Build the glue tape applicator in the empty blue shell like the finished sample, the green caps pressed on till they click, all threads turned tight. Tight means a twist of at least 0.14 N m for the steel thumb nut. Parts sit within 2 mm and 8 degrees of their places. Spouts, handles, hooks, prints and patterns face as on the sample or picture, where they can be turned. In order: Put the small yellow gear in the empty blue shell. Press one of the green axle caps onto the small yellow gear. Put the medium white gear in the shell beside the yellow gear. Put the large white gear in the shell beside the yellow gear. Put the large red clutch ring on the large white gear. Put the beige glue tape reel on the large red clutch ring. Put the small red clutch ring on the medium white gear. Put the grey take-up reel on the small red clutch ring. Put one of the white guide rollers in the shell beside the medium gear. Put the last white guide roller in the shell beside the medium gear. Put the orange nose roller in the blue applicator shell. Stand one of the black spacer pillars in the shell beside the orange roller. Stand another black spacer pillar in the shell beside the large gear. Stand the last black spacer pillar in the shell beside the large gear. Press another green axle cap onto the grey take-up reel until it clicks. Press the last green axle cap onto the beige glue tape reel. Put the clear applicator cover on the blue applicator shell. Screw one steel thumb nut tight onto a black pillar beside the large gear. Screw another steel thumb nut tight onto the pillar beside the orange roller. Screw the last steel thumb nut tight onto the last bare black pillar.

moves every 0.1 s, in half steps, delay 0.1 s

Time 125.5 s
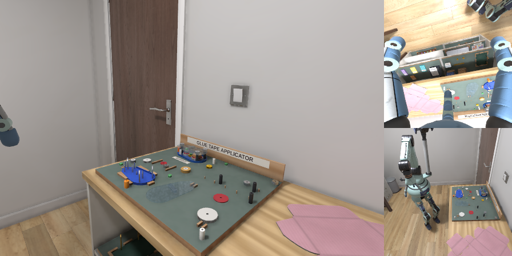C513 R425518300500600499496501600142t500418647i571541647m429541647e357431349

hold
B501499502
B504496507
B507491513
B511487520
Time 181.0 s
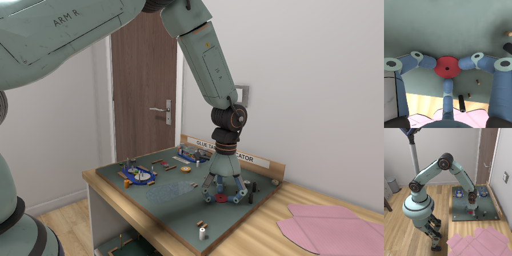C513 R525583385500600500588500548043t500469633i525515632m476514632e479453357

Rt500505498i491495497m508495497
Rt500504498i493496498m507496498
Ri495497498m505497498
Ri494496498m506497498
Rt500505498i493496497m506496497
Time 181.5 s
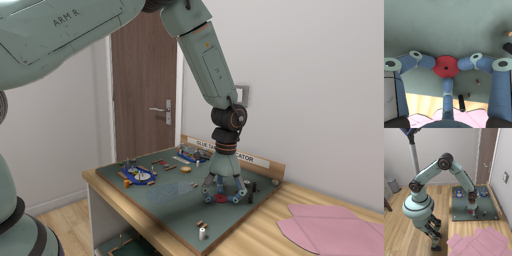C513 R525583385500600500588500548039t500469632i522513632m478513632e479453357

hold
Rt500506498i492495496m508496496
R500500500
R500490500
R500474500
R500446500
R494424502
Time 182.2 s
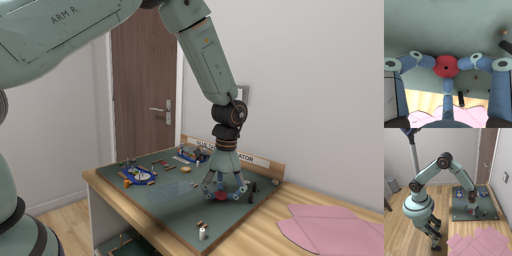C513 R525577385500600500588500548039t500469633i522513632m478513632e477449355

R473422510
R447432522
R422458533
R406484538
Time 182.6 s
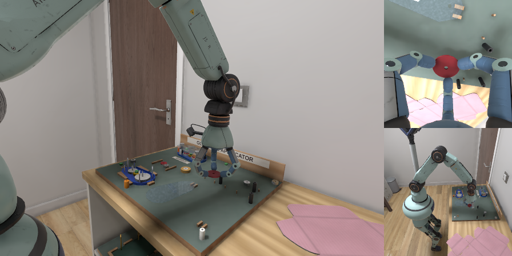C513 R517564389500600500588500548039t500469633i522513632m478513632e469441353

R401498541498500501500
R399500542
R403500540
R400500540
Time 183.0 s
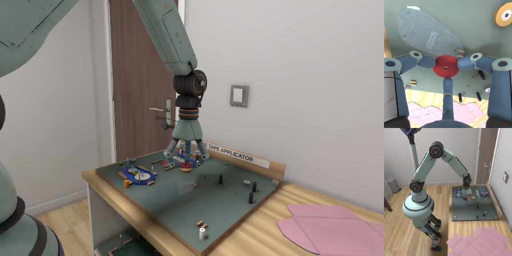C513 R493563399500600500588500548039t500469633i522513632m478513632e455435357

R400500540m507495497
R400502540
R401504541
R409508538
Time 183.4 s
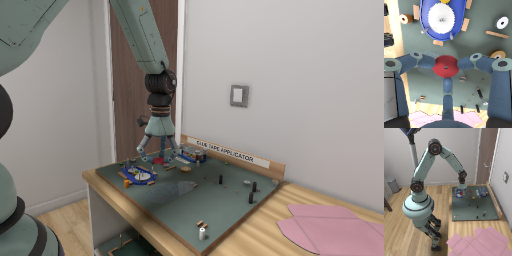C513 R474563407500600500588500548039t500469633i522513632m478512633e448433359

R435528526
R465546513
R488550507
R497540502
